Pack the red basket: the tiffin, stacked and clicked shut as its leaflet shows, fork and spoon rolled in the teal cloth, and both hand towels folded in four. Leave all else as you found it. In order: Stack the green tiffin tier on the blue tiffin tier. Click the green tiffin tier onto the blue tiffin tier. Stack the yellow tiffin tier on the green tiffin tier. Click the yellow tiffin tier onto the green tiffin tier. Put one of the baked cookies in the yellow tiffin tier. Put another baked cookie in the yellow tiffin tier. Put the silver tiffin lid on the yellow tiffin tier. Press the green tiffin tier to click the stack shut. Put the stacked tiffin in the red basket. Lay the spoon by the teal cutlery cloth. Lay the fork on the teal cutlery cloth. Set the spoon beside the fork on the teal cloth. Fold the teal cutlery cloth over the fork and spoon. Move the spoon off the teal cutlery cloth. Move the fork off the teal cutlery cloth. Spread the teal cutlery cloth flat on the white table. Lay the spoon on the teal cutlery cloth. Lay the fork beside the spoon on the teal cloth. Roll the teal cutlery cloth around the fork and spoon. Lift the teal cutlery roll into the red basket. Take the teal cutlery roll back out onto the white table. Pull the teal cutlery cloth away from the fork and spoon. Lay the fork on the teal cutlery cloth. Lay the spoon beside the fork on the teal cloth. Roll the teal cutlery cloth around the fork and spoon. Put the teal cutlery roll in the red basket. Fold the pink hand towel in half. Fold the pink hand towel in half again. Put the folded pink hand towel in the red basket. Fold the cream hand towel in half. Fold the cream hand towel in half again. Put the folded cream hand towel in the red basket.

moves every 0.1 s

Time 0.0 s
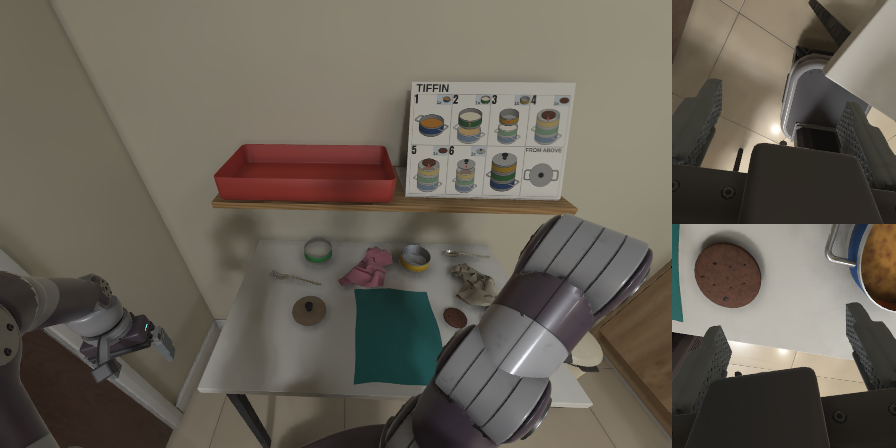C537 R605656330500600500593500536094e568549298 L397643312500600501593500536094e428544267 E480537

R500499499 L500499499
B500496497
B500487488
B499474476
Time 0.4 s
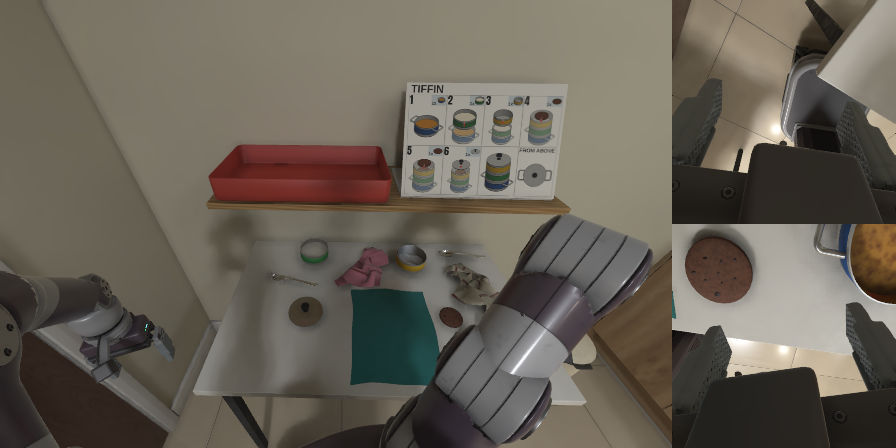C537 R605655330500600500593500536094e570549299 L397643312500600501593499536094e429544268 E480537

B499461464
B498450454
B497442446
B497437441
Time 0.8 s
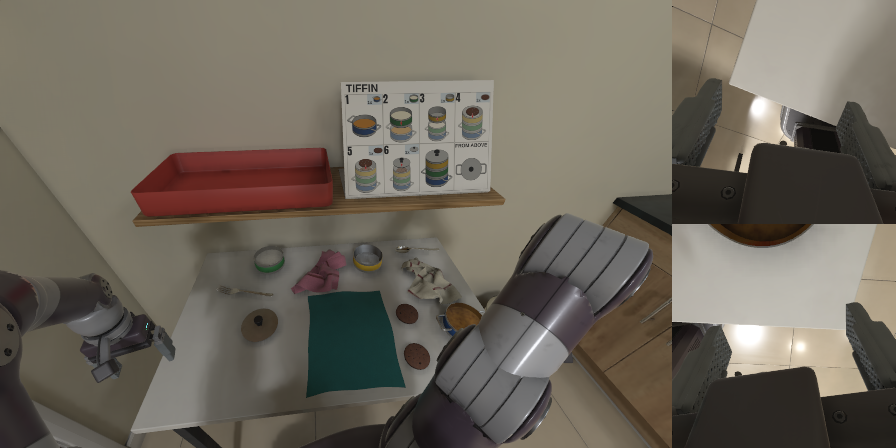C537 R605656329500600500593500536094e564549298 L397643312500600501593500536094e424544264 E480537

L500499498 B497435439
B496435440
B496439443
B498446450
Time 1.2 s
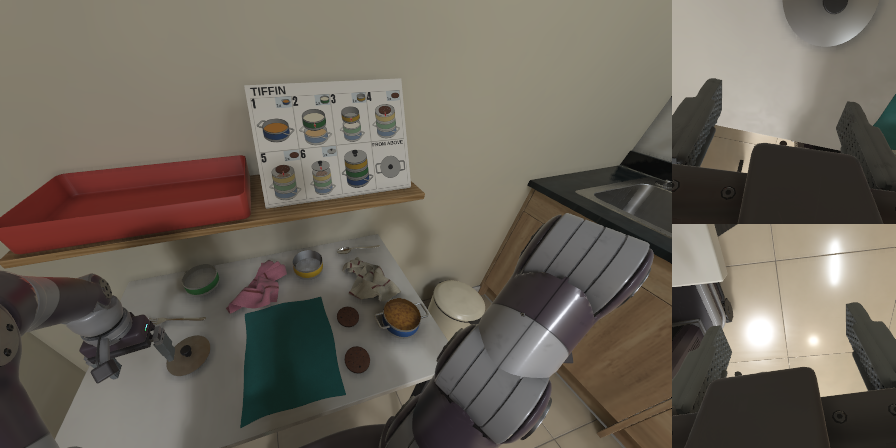C537 R604656329499600500593501536094e567549298 L396643312500600500593500536094e427544266 E480537

B499455458
L497501499 B499467469
B499480481
hold
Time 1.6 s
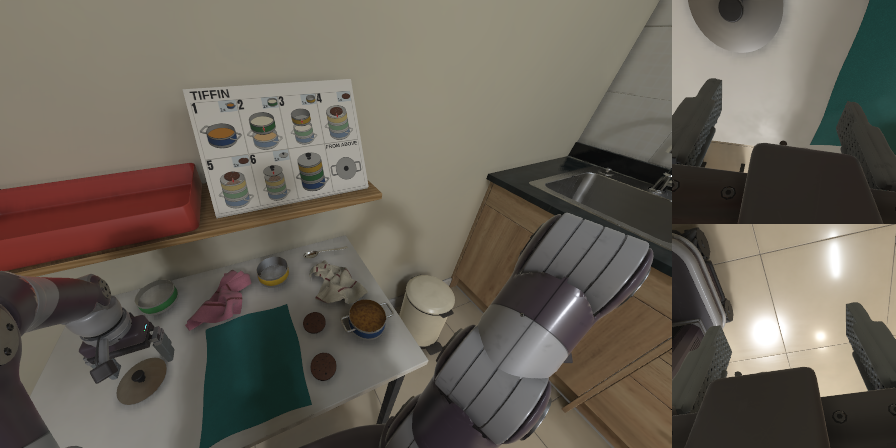C537 R604656329499600500593501536094e566549298 L395643312499600500593500536094e425544266 E480537

hold
hold
hold
hold
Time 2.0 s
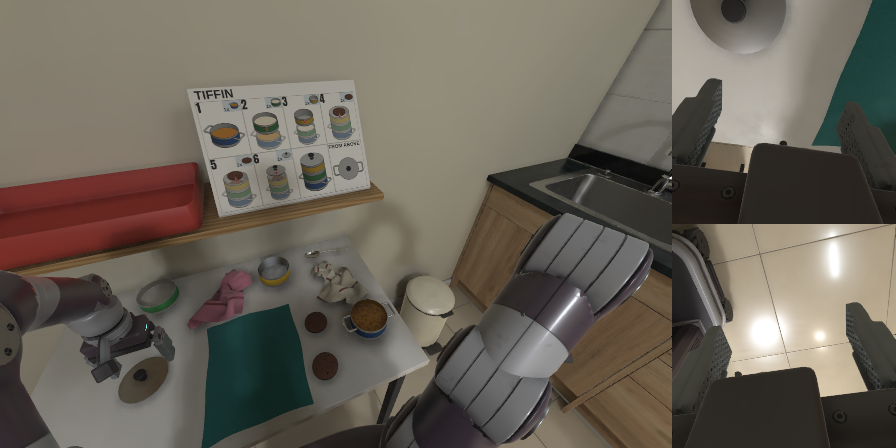C537 R605656330500600500593500536094e568549299 L397643312500600501593500536094e428544267 E480537

hold
hold
hold
E504502
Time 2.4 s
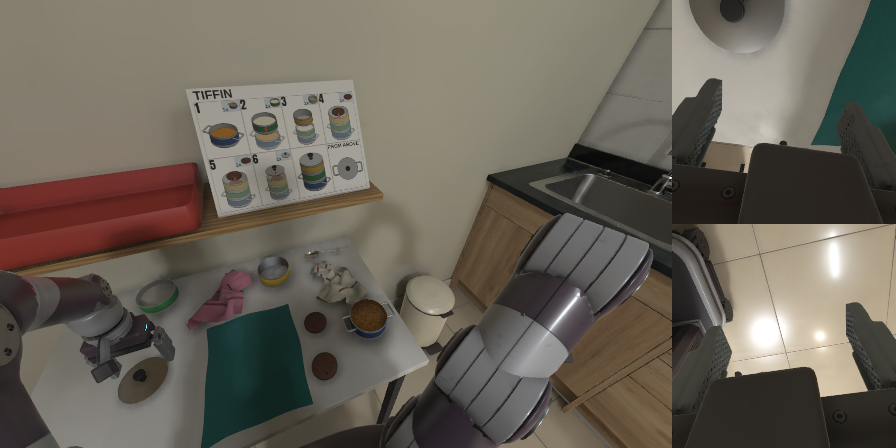C537 R605656330500600500593500536094e568549299 L397643312500600501593500536094e428544267 E480537

E523512
E550527
E572539
E575540
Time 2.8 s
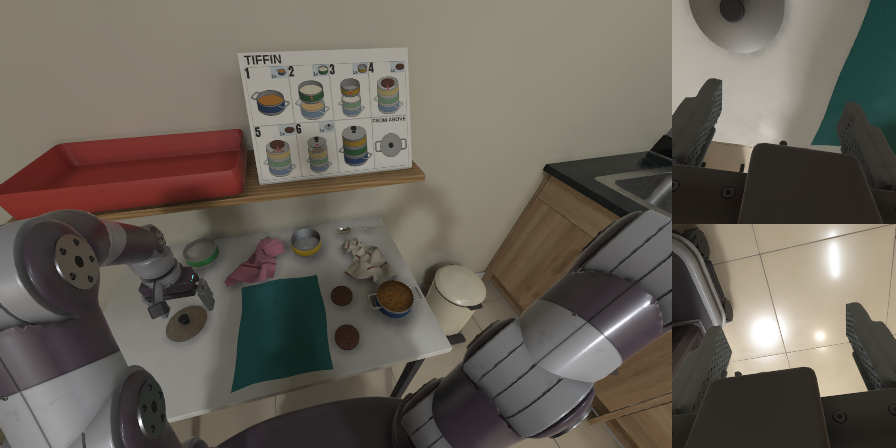C543 R623654308500600500599500517094e581547285 L416641333500600501599500516094e437542283 E491543

E556530
hold
hold
hold
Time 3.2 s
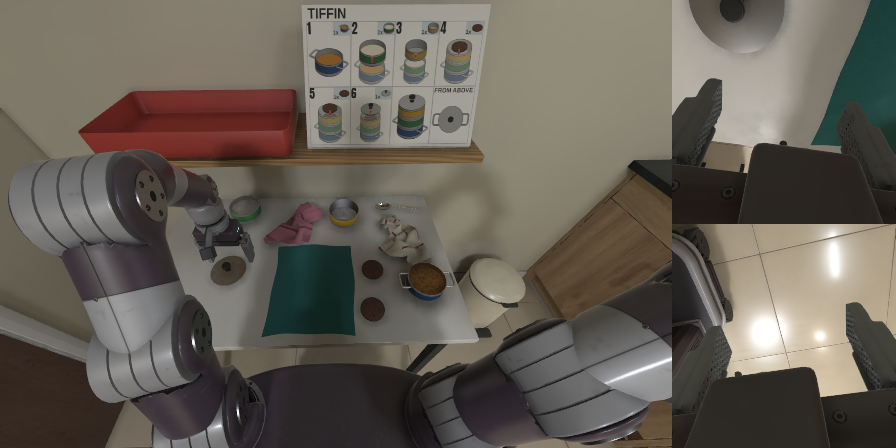C548 R633652291500600500600500502094e588545274 L432639346500600501600500501094e446540293 E500548

hold
hold
hold
L499503504503500500496
L499508510507500500487
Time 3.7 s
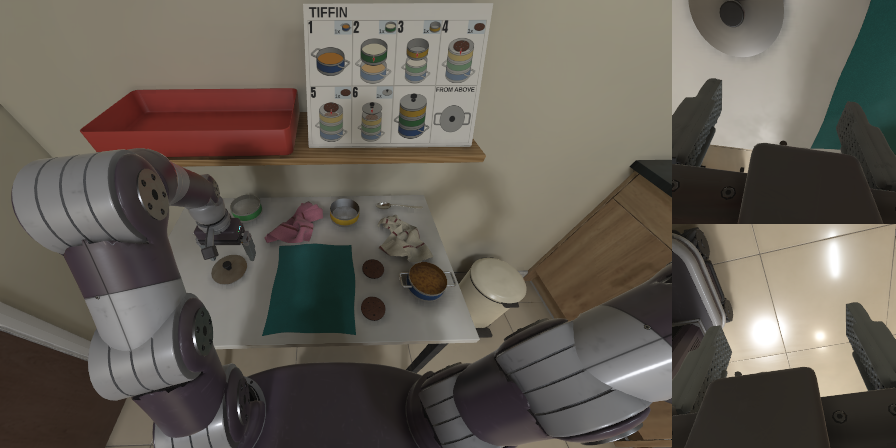C548 R634652290500600500600500502094e588545274 L432640347500600504600500501082e446540293 E500548

L499513517510500500500
L498515523513500500492
L497515527515500500500
L497514529516500500491
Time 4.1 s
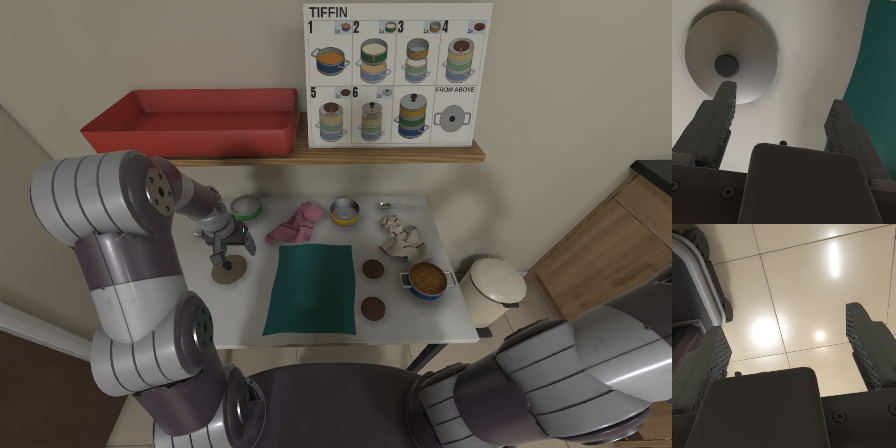C548 R634652290500600500600500502094e588545274 L431646357500598521600500501064e445542297 E500548

L498512532516500500500
L498512533516500500492
L498510534515500500500
L497510535514500500492
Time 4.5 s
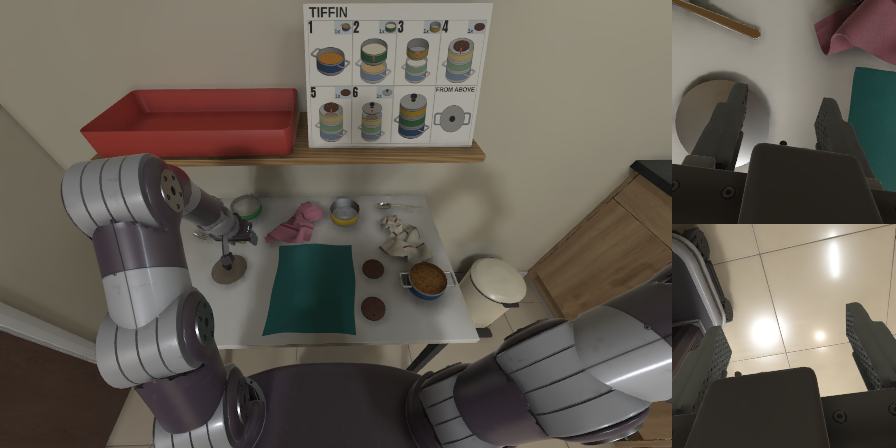C548 R634652290500600500600500502094e588545274 L430652371500591541600500501048e443547302 E500548

L497509538512500500500
L497508540512500500492
L498506543511500500500
L498504544511500500496
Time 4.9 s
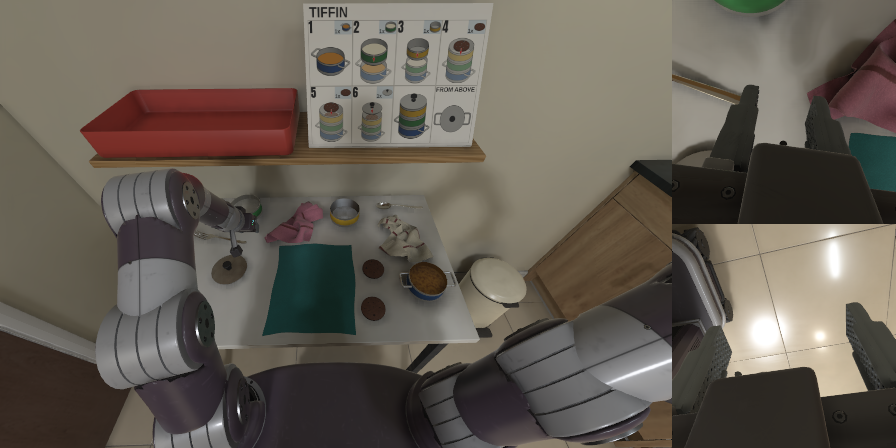C548 R634652290500600500600500502094e588545274 L429655386499585553600500502040e442557309 E500548

L498503538509500500500
L498501528508500500500
L499499515
L500498506
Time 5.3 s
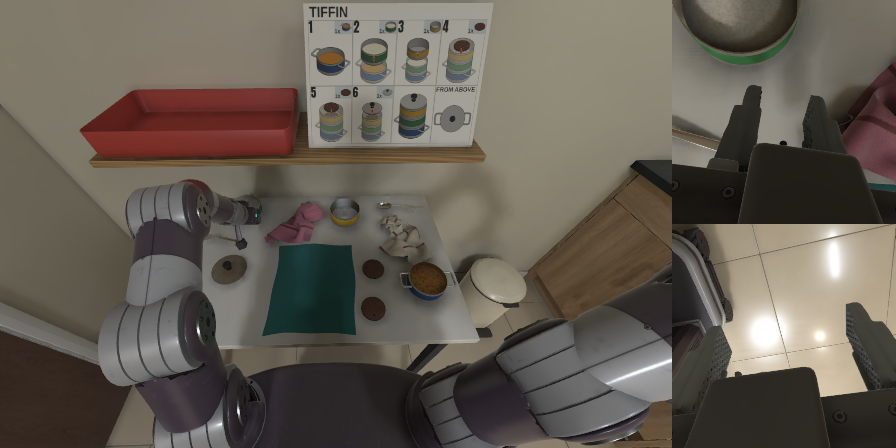C548 R634652290500600500600500502094e588545274 L429657398499579561600500502036e441565313 E500548

hold
hold
L500499499
hold
L500498504500500500497
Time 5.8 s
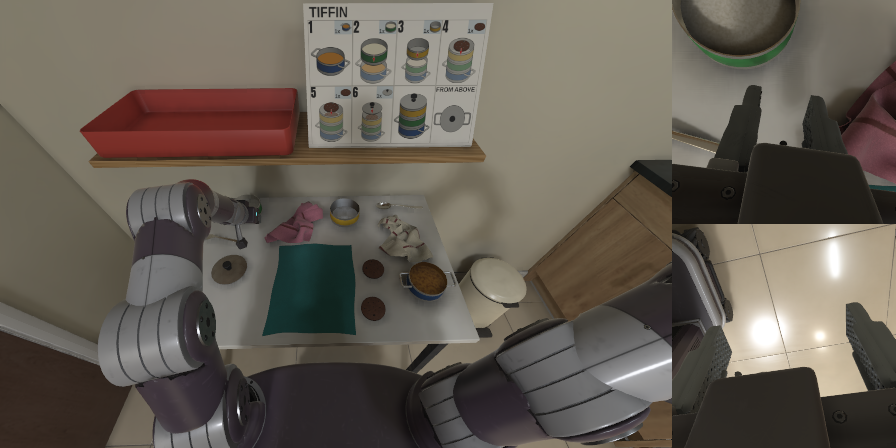C548 R634652290500600500600500502094e588545274 L429656398499579562600500502036e441565313 E500548

L500498513
L500498523500501500494
L500497531
L500497533501500500500
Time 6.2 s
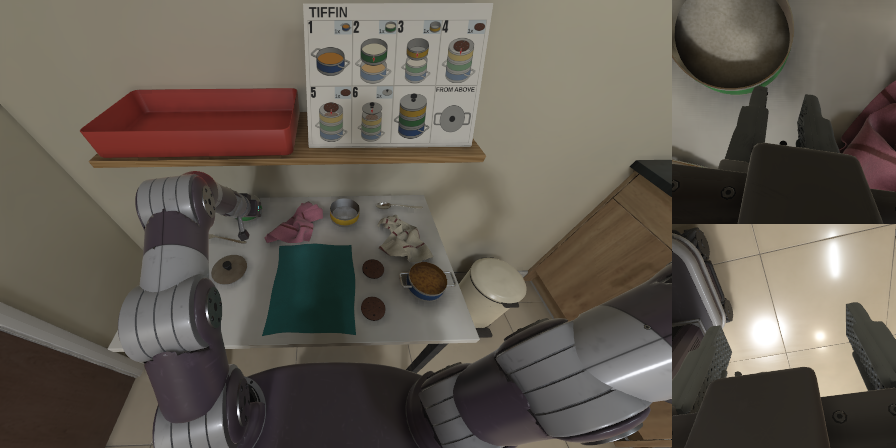C548 R634652290500600500600500502094e588545274 L429656407500579561600500500027e441566320 E500548

L499498531
L499499527501500500497
L499500522
L500501517
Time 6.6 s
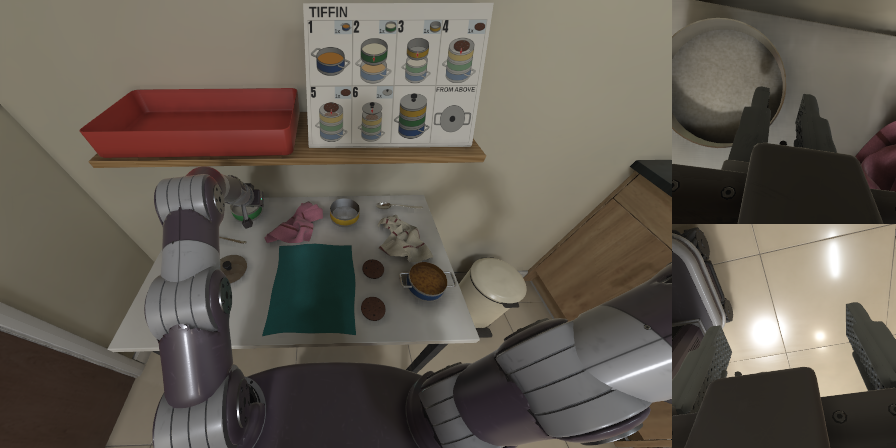C548 R634652290500600500600500502094e588545274 L429656418500579561600500501024e440572327 E500548

L500503511
L500505505
L499508503
L499509501
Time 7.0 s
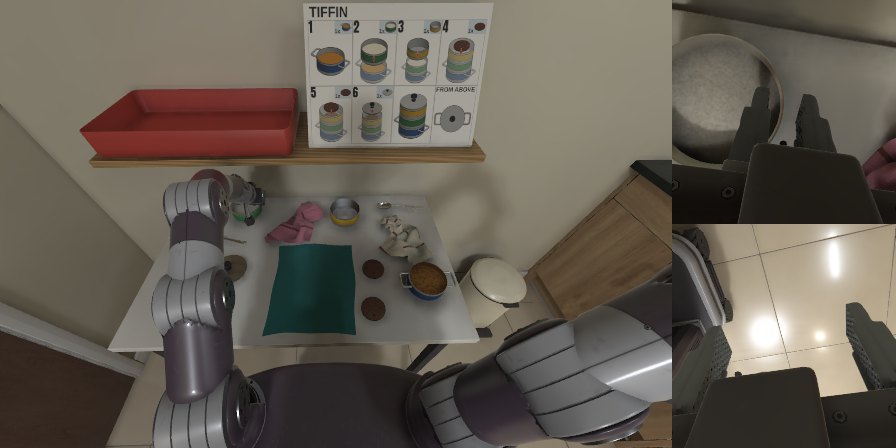C548 R634652290500600500600500502094e588545273 L429658422500579562600500501024e440577329 E500548

L500508500
L500505500
hold
hold
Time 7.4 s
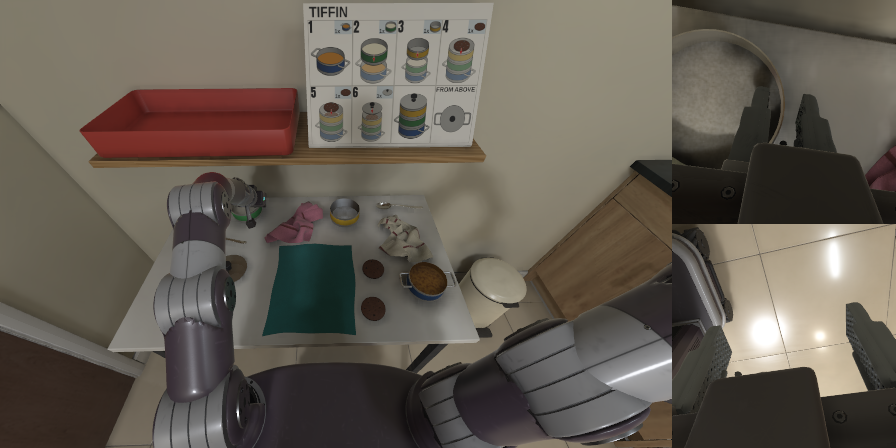C548 R634652290500600500600500502094e588545274 L429661422500579562600500501024e440579330 E500548

hold
hold
hold
L499498498
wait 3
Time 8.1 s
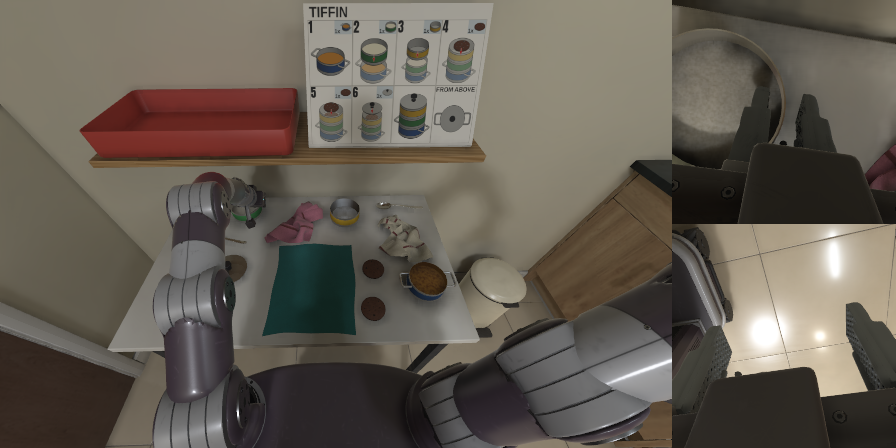C548 R634652290500600500600500502094e588545274 L429661422500579562600500501024e440578330 E500548

L499500499500500500488
L499501499500500500476
hold
hold
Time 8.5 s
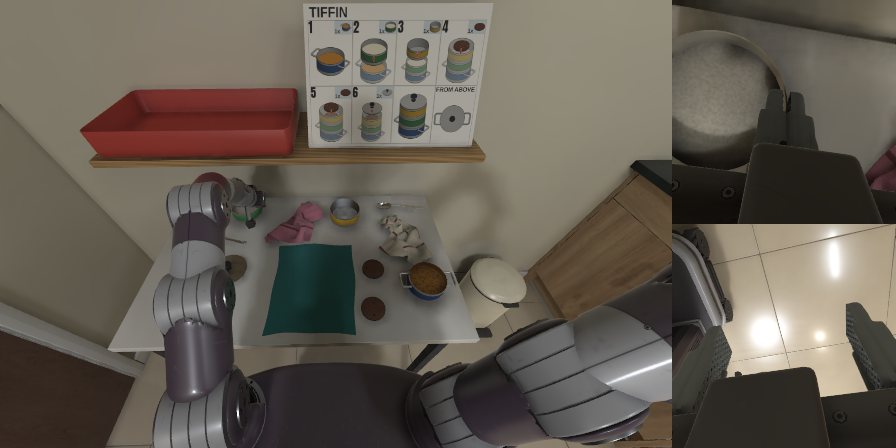C548 R634652290500600500600500502094e588545274 L429661422500579562600500501004e440578330 E500548

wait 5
L500499499
L500497498
L500494498
L499491498
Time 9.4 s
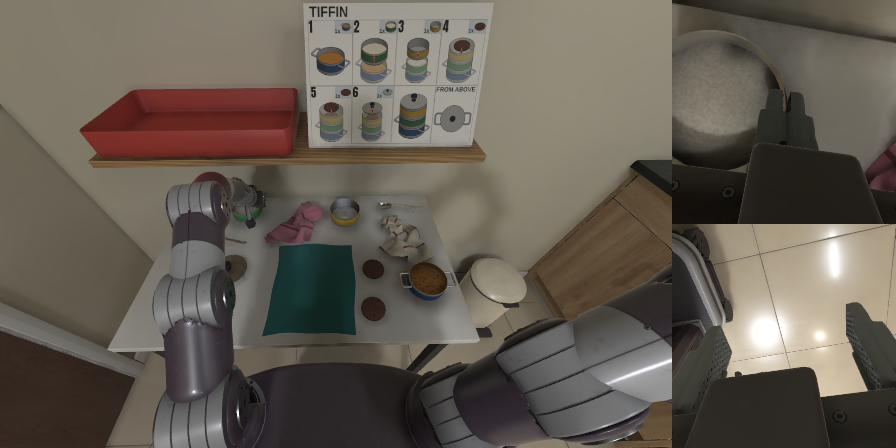C548 R634652290500600500600500502094e588545273 L429661422500579561600500501004e440578329 E500548

L499490498
L499492498
L499492498
L499493498
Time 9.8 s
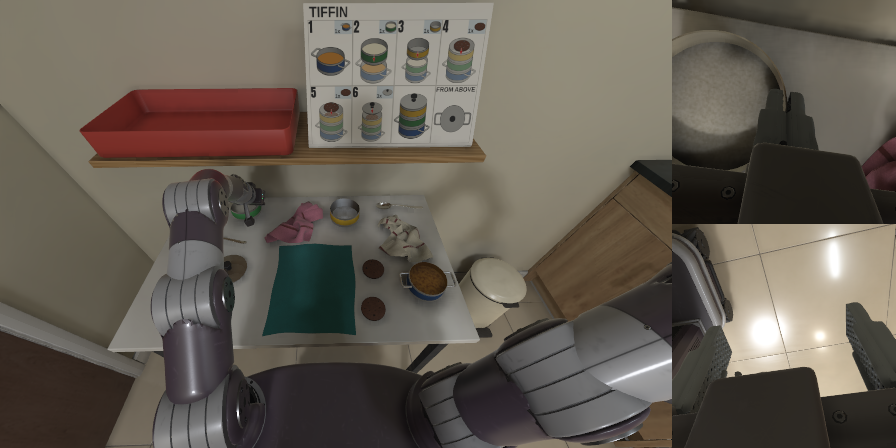C548 R634652290500600500600500502094e588545273 L429658421500579562600500501004e440576328 E500548

hold
hold
hold
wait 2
L500498491
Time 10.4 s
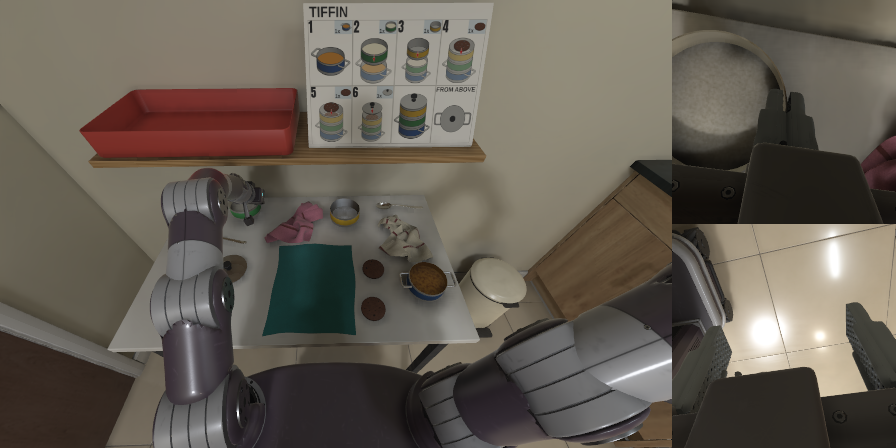C548 R634652290500600500600500502094e588545273 L429657421500579562600500501004e440575328 E500548

L500498482
L500498472
L500498465
L500498462
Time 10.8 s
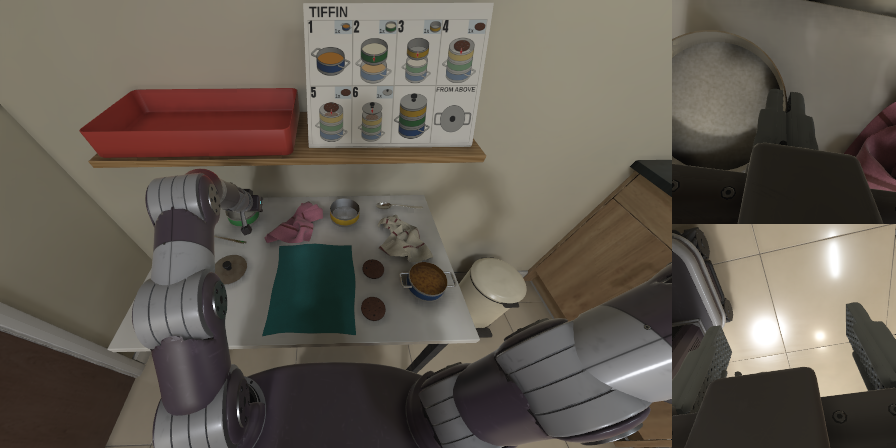C548 R634652290500600500600500502094e588545273 L429656411500578562600500501004e441569323 E500548

L500498462
L501498464
L502498466
L505496468499503501500e503490477
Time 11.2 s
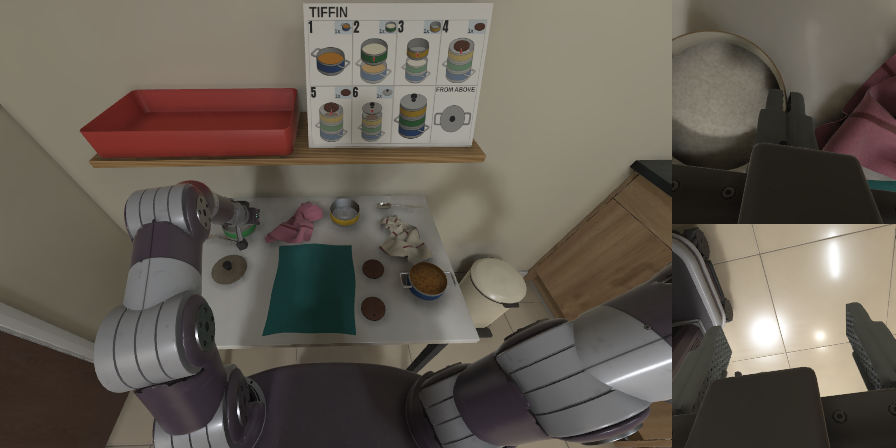C548 R634652290500600500600500502094e588545274 L430656396500578562600500501004e442565311 E500548

Re500499500 L510495469499506500500e504490477
L518492470500508500500e507489476
Re499500500 L525490471500508500500e510489474
L532488472500508500500
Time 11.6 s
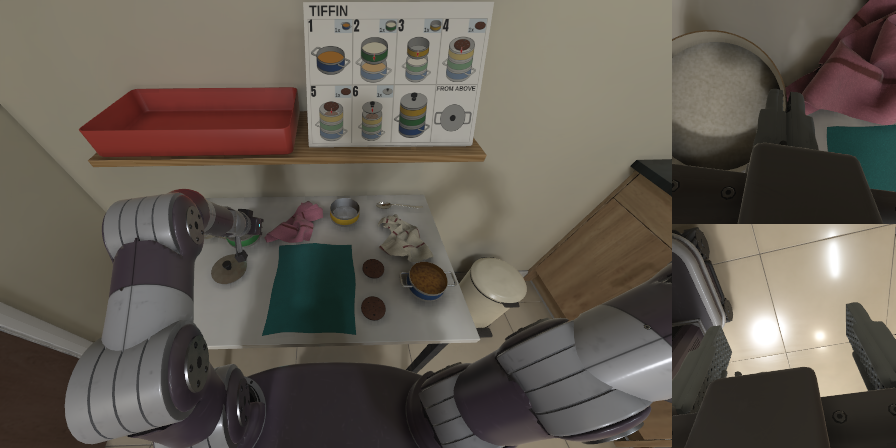C548 R634651290500600500600500502094e588544274 L438652384506579562600500490004e445560301 E500548

L536487473500508500500
L539487474500509500500
L540488476499509500500
L541490477499509500500
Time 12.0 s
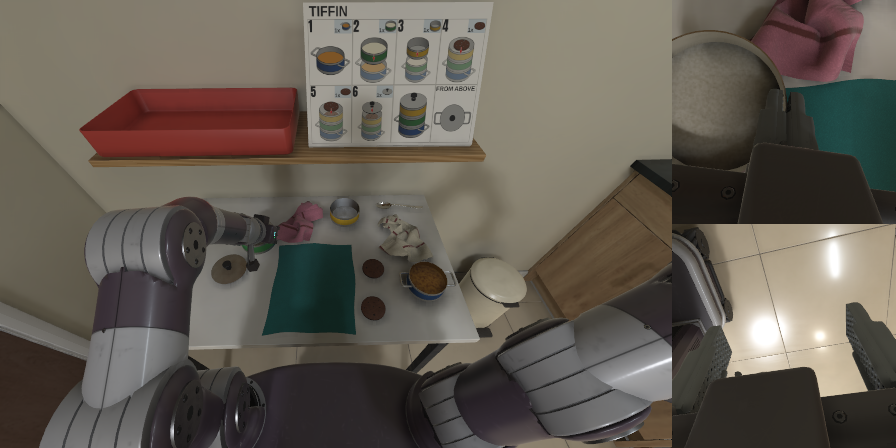C548 R634652290500600500600500502094e588544274 L455647373512579560598501479004e451555290 E500548

L540492478500510500500
L541493480500511499500
Re500499500 L542493480500512499500e509490491
L544494481500513500500e510489494
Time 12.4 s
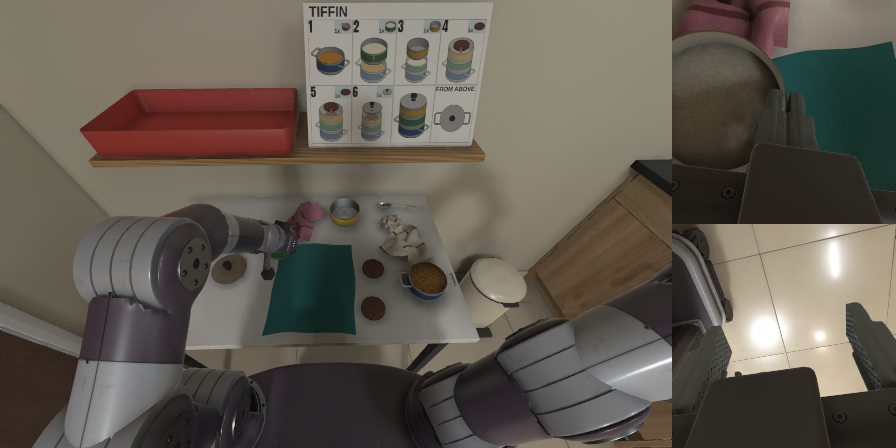C548 R634652290500600500600500502094e588545274 L472645365521579558594501465004e456552284 E500548

Re501500500 L546494482500513500500e511490496
L548494483500513500500e511494495
L548495483500513500500e511497495
L548495483500513499500e512498497
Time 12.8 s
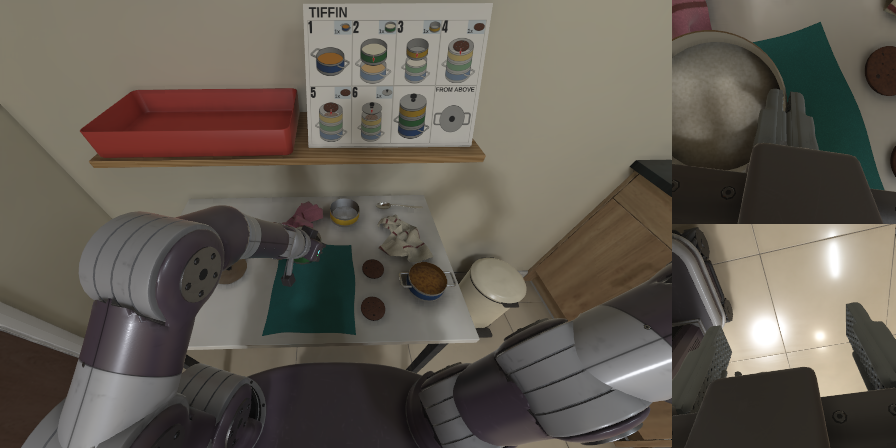C548 R634652290500600500600500502094e588545274 L492644358531579553586501449004e460549282 E500548

Re501500500 L547496484500512499500e512497501
L546497486500512500500
L545498487500511500500
L544497488500509499500
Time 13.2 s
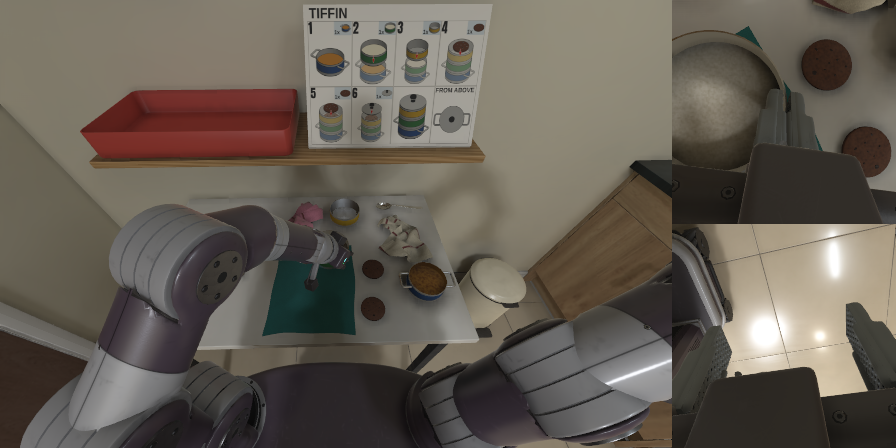C548 R633652290500600500600500502094e588545274 L511644353538579547577501436004e466549283 E500548

L542498488500507499500
L542498488500507499500
L542498489501507500500
L541498490501507500500
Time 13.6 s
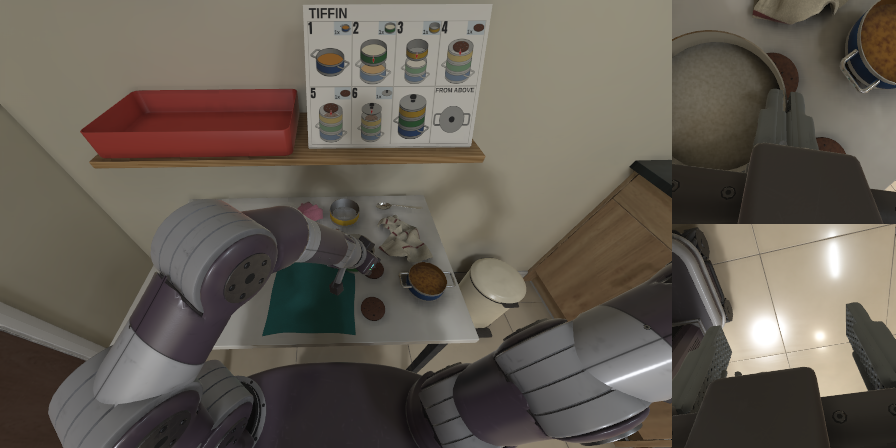C548 R633652290500600500600500502094e588545274 L526644349542579544571501430004e473549285 E500548

L540498491500506499500
L540498491500506499500
L539499492500507499500
L532498493501506500500
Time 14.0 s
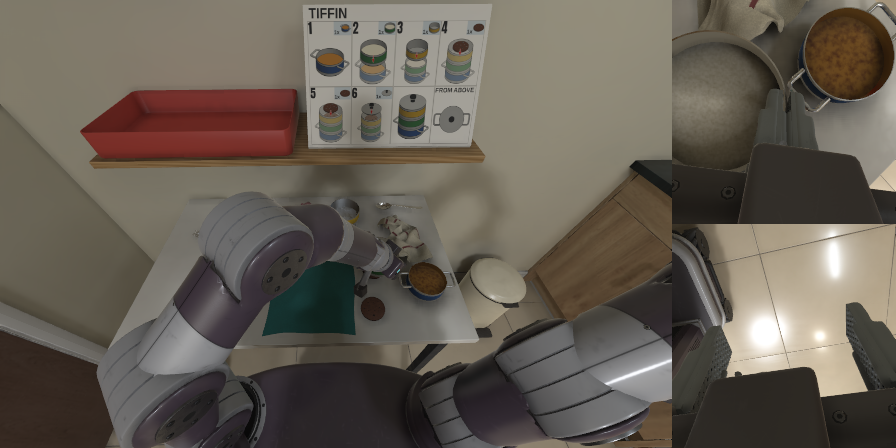C548 R633652290500600500600500502094e588545274 L544644345547579539564500423004e482550288 E500548

L523498495501504500500
L512498497
L504498499
hold
L499498500
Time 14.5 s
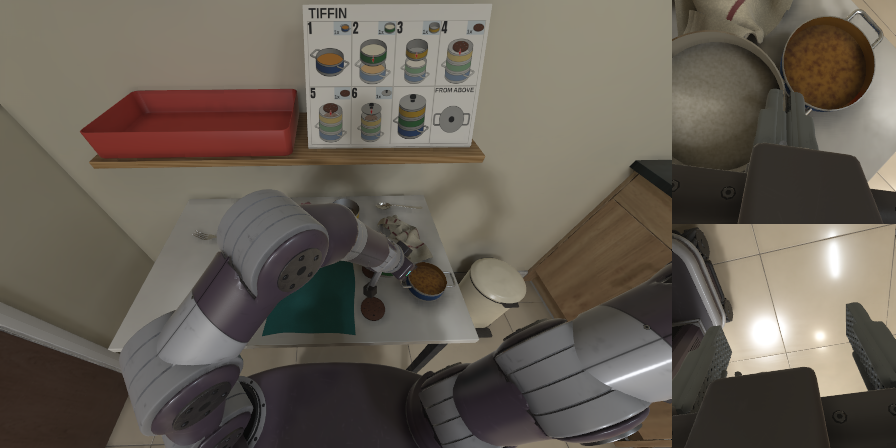C548 R633652290500600500600500502094e588545274 L549644344548579538562500422004e486550289 E500548

hold
hold
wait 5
L508499497
L518499494
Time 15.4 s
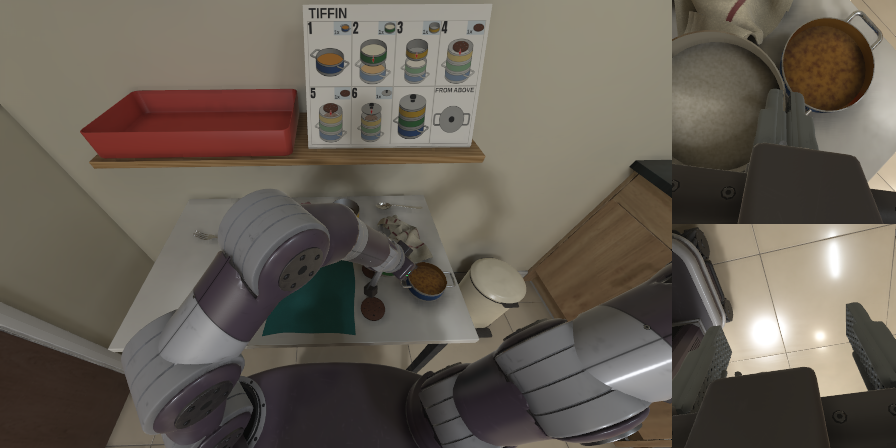C548 R633652290500600500600500502094e588545274 L550644344548579538562500422004e487550289 E500548

L529498490
L535497488501500499500
L533498489
L527497491
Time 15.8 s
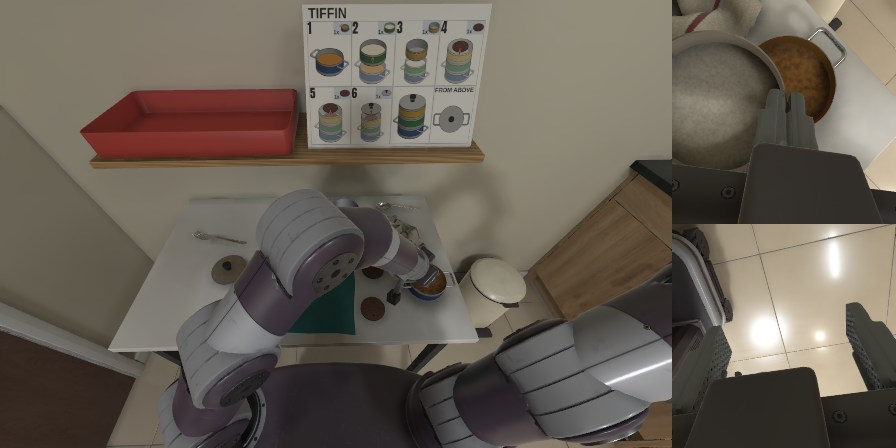C548 R633653290500600500600500502094e588545274 L562644340548579539563501422004e496550289 E500548

L524497492500501499500
L523497492
Re501501500 L522499491e512509497
L520500493e510512496
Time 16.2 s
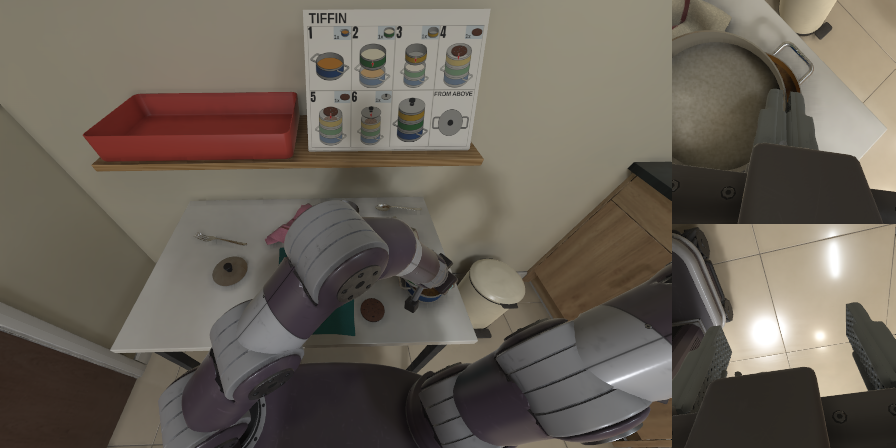C548 R633654290500600500600500502094e589546274 L573645337549578539562500422004e502554288 E500548

L513506493
L510500496
L504503497
hold
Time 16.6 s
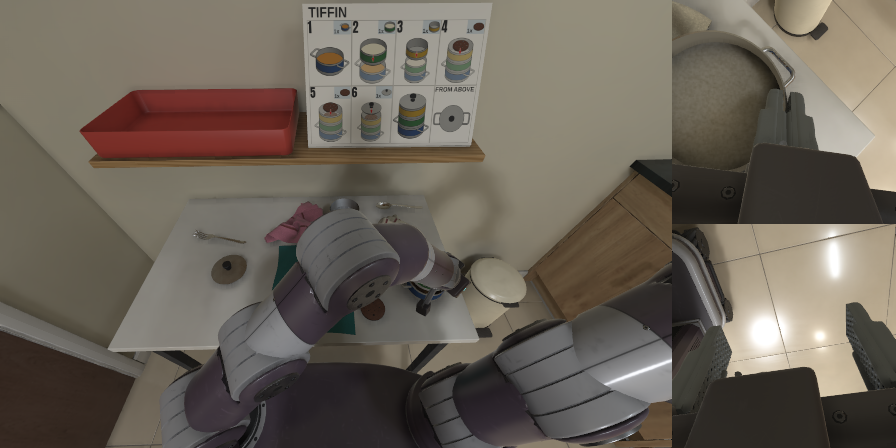C548 R633652290500600500600500502094e587545274 L578646335549579538562500421004e504555287 E500548

L500499499
hold
hold
hold
L498500500
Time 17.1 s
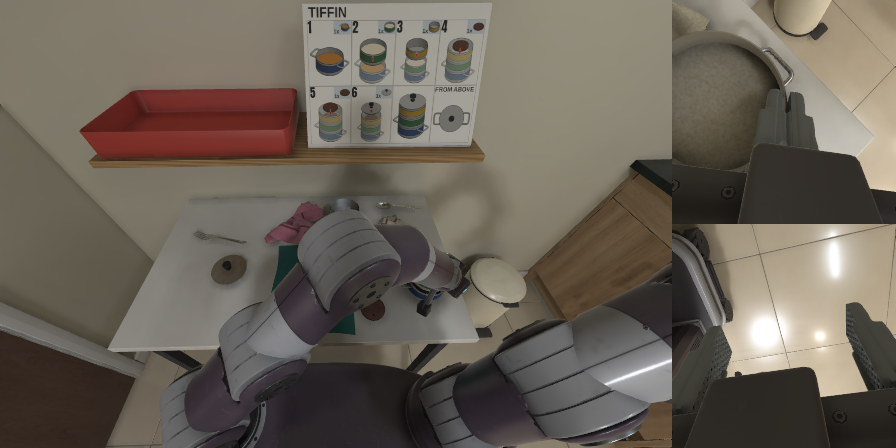C548 R633652290500600500600500502094e587545274 L578646335549578538562500421004e504555287 E500548

L498501500
L499502499
L499502499
L499502499
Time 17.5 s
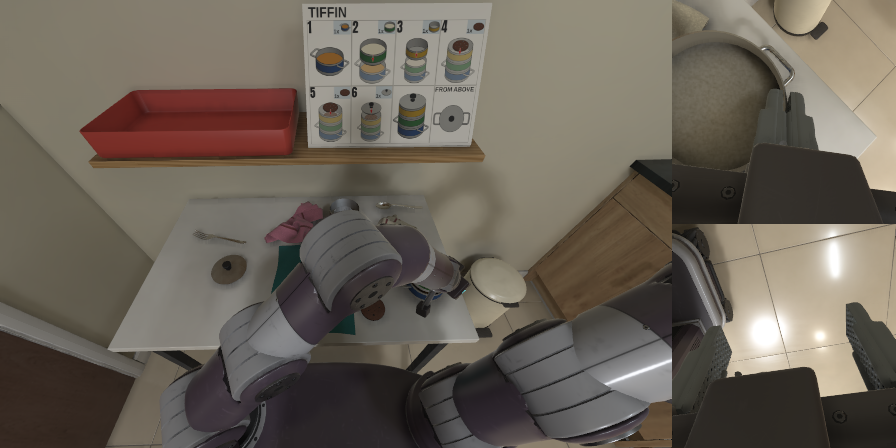C548 R633652290500600500600500502094e587545274 L578647335549578538562500421004e505556288 E500548

L499502499
L499502499
L499502499
L499501500
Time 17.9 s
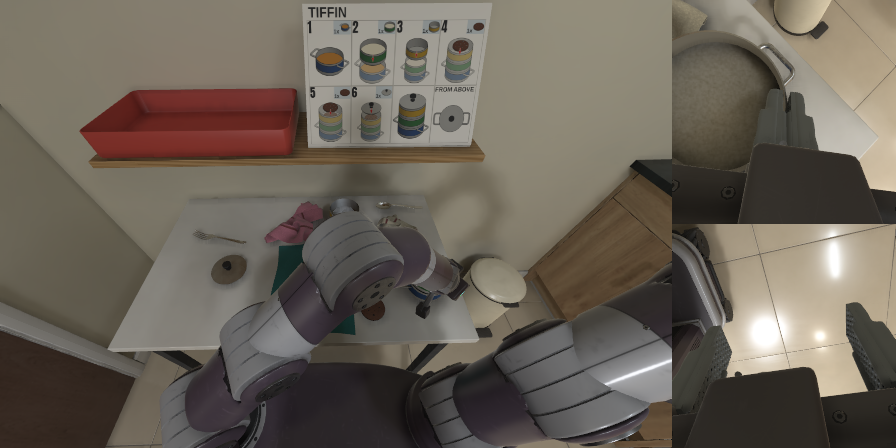C548 R633652290500600500600500502094e587545274 L578649335549579538562500421004e506557288 E500548

L499501500
L499502499
L499502499
L499502499
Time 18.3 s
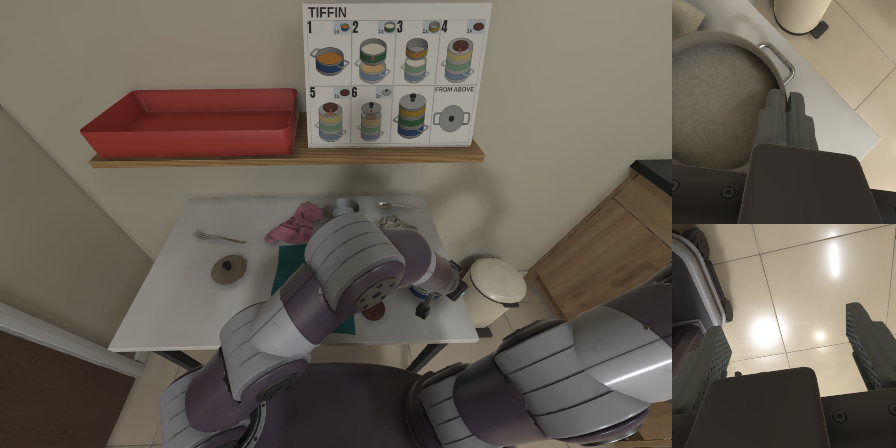C548 R633652290500600500600500502094e587545274 L579650335549579538562500421004e506557288 E500548

L498502499
L498502499500500501500
L498504499
L499499499500500500500
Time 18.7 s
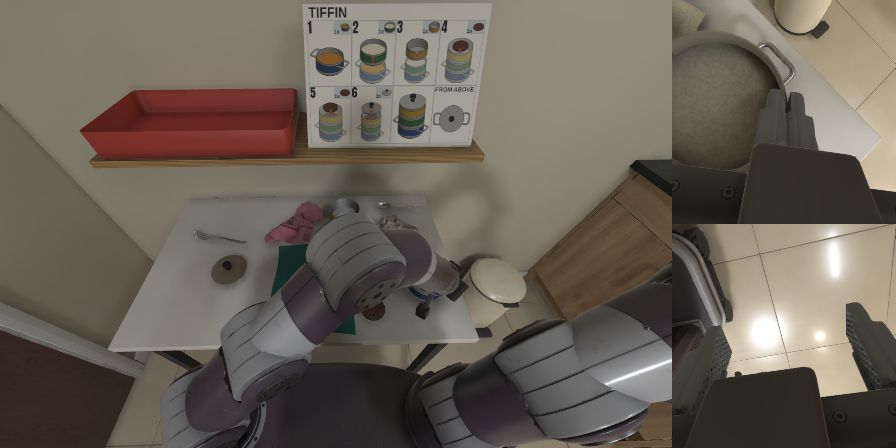C548 R633652290500600500600500502094e588545274 L579650335549579538562500421004e507558288 E500548

hold
hold
L498499500
hold
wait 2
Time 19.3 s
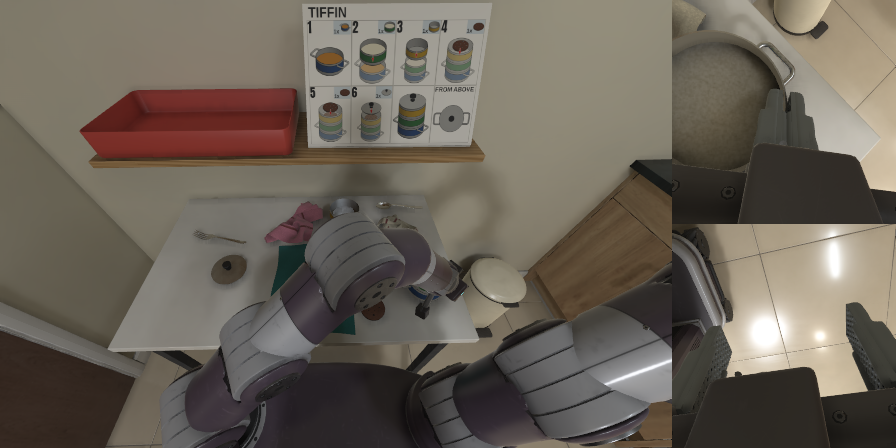C548 R633652290500600500600500502094e587545274 L579650335549579538562499421004e506558288 E500548

L498500499
L498501499
L498501499500500501500
L498502499
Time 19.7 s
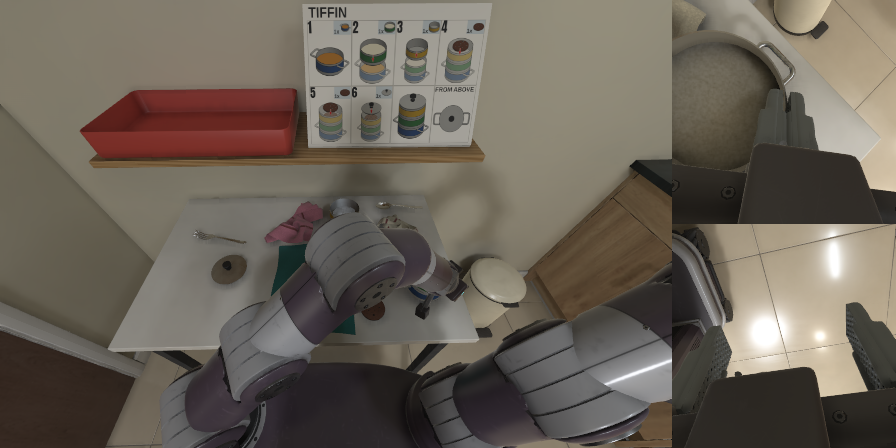C548 R633652290500600500600500502094e588545274 L579650335549579538562499422004e506558288 E500548

L498503499
hold
L498504499
hold
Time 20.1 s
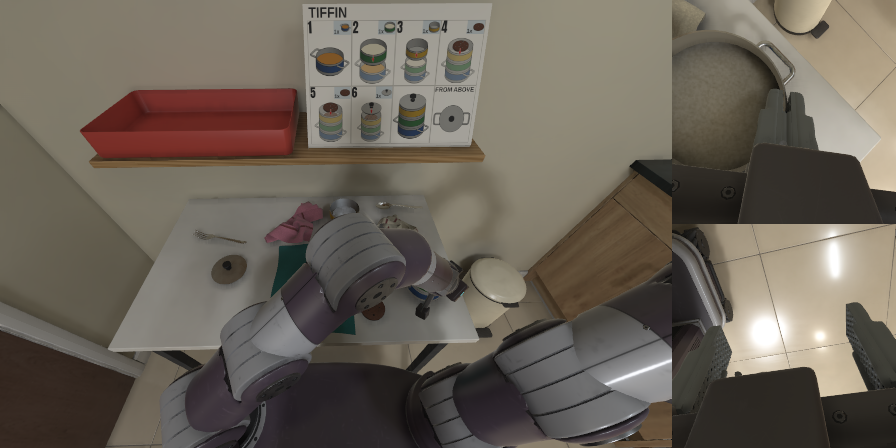C548 R633652290500600500600500502094e588545274 L579650335549579538562500421004e507558289 E500548

L498504499
hold
hold
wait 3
L498505500
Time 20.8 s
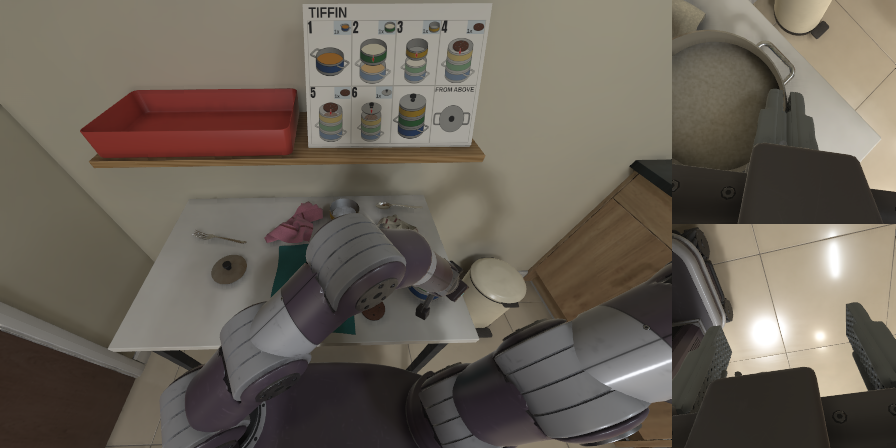C548 R633652290500600500600500502094e588545274 L579650335549579538562500422004e507558289 E500548

L498506500
L498507500
hold
L498508500
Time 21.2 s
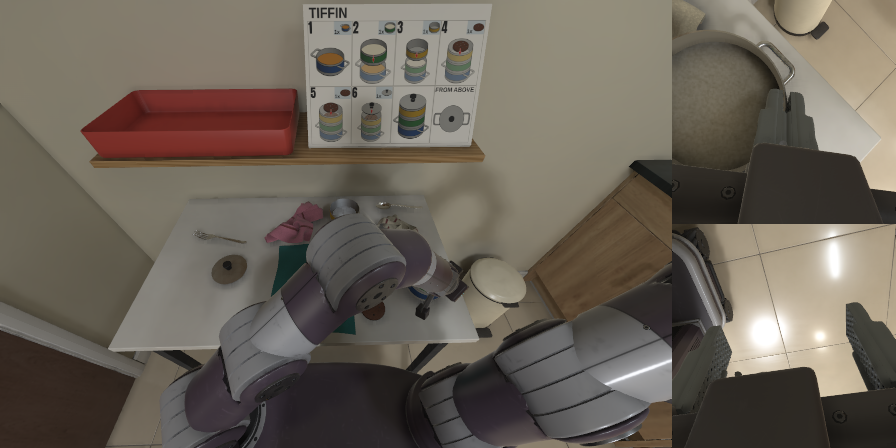C548 R633652291500600500600500502094e588545274 L579650335549578538562500421004e507558289 E500548

L498509500
L498510500
L498511500
L498512500
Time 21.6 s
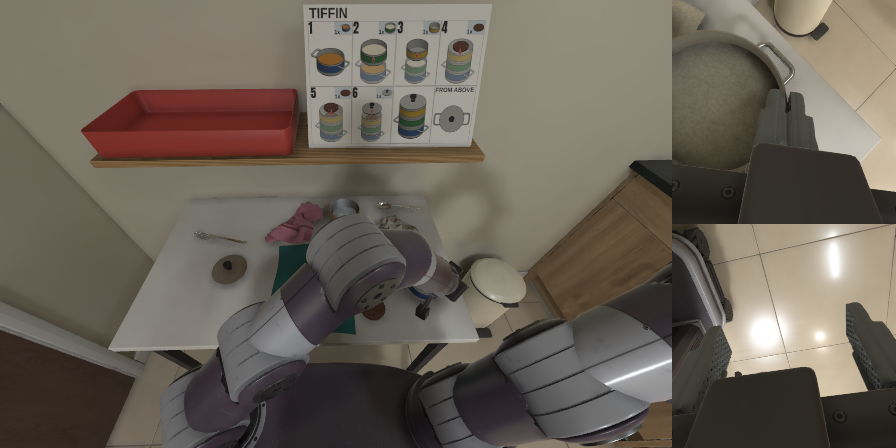C548 R633652291500600500600500502094e588545274 L579650335549578539562500421004e507558289 E500548

hold
hold
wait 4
L498513500
hold
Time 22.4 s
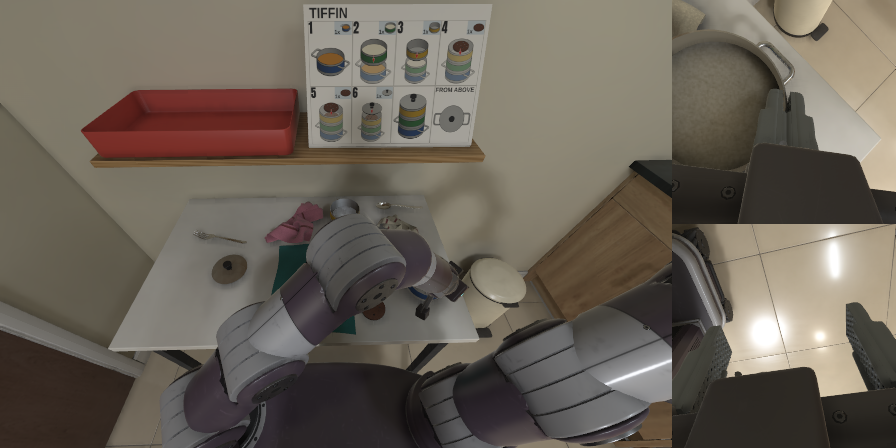C548 R633652291500600500600500502094e588545274 L579650335549578539562500421004e507558289 E500548

L498514500
L498515500
hold
L498516500
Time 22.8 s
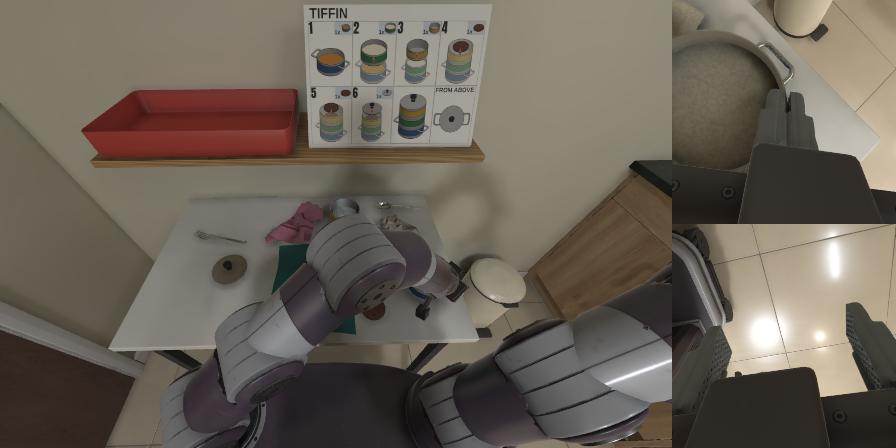C548 R634652291500600500600500502094e588545275 L579650335550578539562500421004e507558289 E500548

L498517501
L498518501
hold
hold
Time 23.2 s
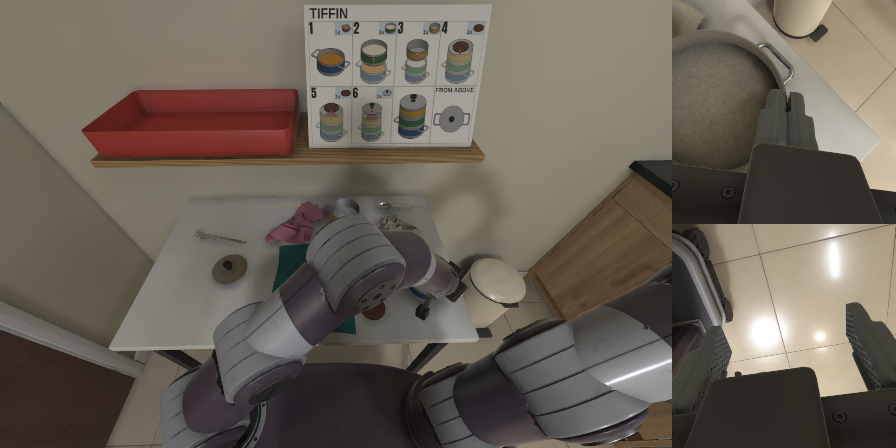C548 R634652291500600501600500502094e588545275 L579650335550577539562500421004e507558289 E500548

hold
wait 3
L498515501
L498512501
L498509501
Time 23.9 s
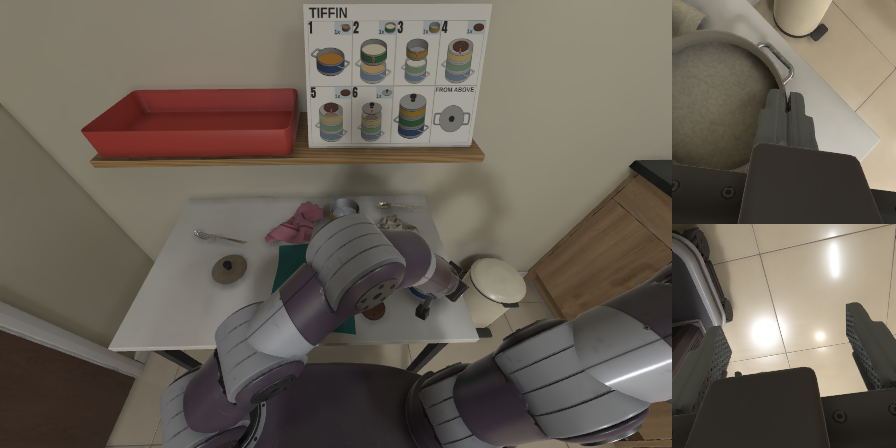C548 R633652291500600500600500502094e588545274 L579650335550578539562500421004e507558289 E500548

L498506500
L498503500
L498501500
L498499500
